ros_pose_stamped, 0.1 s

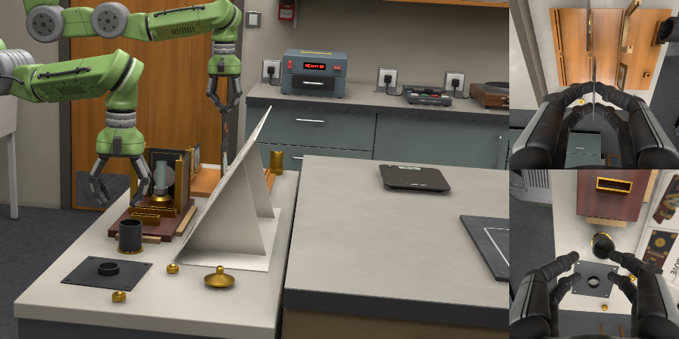R 486 -365 116, 0 0 -100, 99 13 0, 42, tips 19 -29 147, 18 29 147, -18 29 147, -18 -29 147. L 614 238 213, 6 0 -100, -100 2 -6, 0, tips 18 6 145, 18 -6 146, -18 -6 146, -18 6 146. Base. Camera 863 -1706 543, -8 97 -25, 99 9 6
right_pose: {position: {x: 0.4859, y: -0.3651, z: 0.1162}, orientation: {x: 0.658, y: 0.753, z: 0.001, w: 0.000}}
right_gripper: {position: 0.0425}
right_thumb: {thumb_x: 0.0188, thumb_y: -0.0291, thumb_z: 0.1466}
right_index: {index_x: 0.0184, index_y: 0.0293, index_z: 0.1470}
right_middle: {middle_x: -0.0184, middle_y: 0.0288, middle_z: 0.1466}
right_ring: {ring_x: -0.0184, ring_y: -0.0288, ring_z: 0.1467}
left_pose: {position: {x: 0.6136, y: 0.2375, z: 0.2130}, orientation: {x: -0.700, y: 0.714, z: -0.019, w: 0.021}}
left_gripper: {position: 0.0000}
left_thumb: {thumb_x: 0.0185, thumb_y: 0.0058, thumb_z: 0.1449}
left_index: {index_x: 0.0184, index_y: -0.0063, index_z: 0.1457}
left_middle: {middle_x: -0.0184, middle_y: -0.0064, middle_z: 0.1458}
left_ring: {ring_x: -0.0184, ring_y: 0.0057, ring_z: 0.1462}
base: {forward: 0.0000, left: 0.0000, turn_left: 0.000}

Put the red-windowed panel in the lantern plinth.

right_pose: {position: {x: 0.4854, y: -0.3654, z: 0.1164}, orientation: {x: 0.658, y: 0.753, z: 0.002, w: 0.000}}
right_gripper: {position: 0.0420}
right_thumb: {thumb_x: 0.0188, thumb_y: -0.0292, thumb_z: 0.1465}
right_index: {index_x: 0.0184, index_y: 0.0293, index_z: 0.1472}
right_middle: {middle_x: -0.0184, middle_y: 0.0290, middle_z: 0.1469}
right_ring: {ring_x: -0.0184, ring_y: -0.0286, ring_z: 0.1467}
left_pose: {position: {x: 0.5778, y: 0.2037, z: 0.2481}, orientation: {x: -0.703, y: 0.711, z: -0.013, w: 0.014}}
left_thumb: {thumb_x: 0.0185, thumb_y: -0.0211, thumb_z: 0.1268}
left_index: {index_x: 0.0184, index_y: 0.0327, index_z: 0.1158}
left_middle: {middle_x: -0.0184, middle_y: 0.0344, middle_z: 0.1150}
left_ring: {ring_x: -0.0184, ring_y: -0.0360, ring_z: 0.1135}
